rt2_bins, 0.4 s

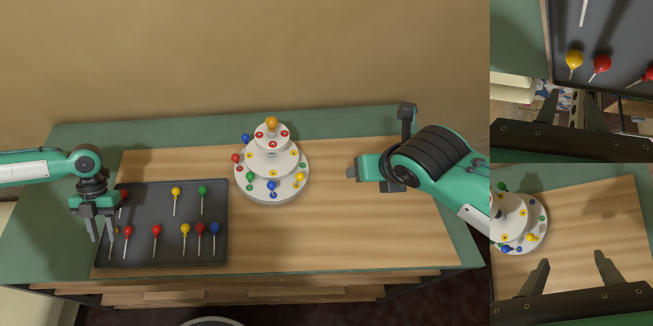R 611 -276 243, 41 14 -90, 33 -94 0, 70. L 344 316 78, -60 -19 -78, 31 -95 0, 38. Base. Camera 246 -153 763, 51 22 -83, 31 -95 -7

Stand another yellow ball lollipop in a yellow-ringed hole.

0 128 128 128 128 128 128 92 124 130 119 127 132 132 166 128 128 128
